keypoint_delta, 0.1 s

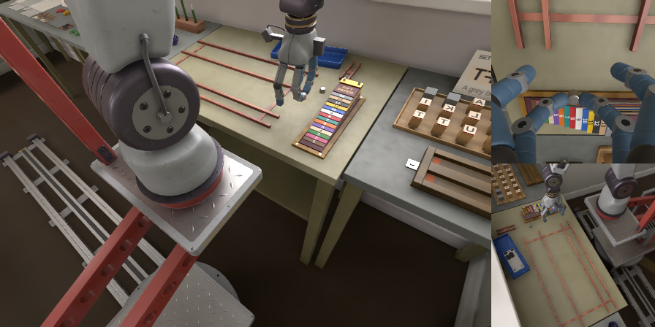R 85 371 506, 1 100 0, 57 -1 82, 82, tips 18 -49 147, 18 50 147, -18 13 144, -18 -14 145. Base. Camera 1225, -9 78 61, 99 11 0

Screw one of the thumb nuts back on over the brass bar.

R511480502524500484476500518t500499500i500500500m500493497r500507498 B500500500
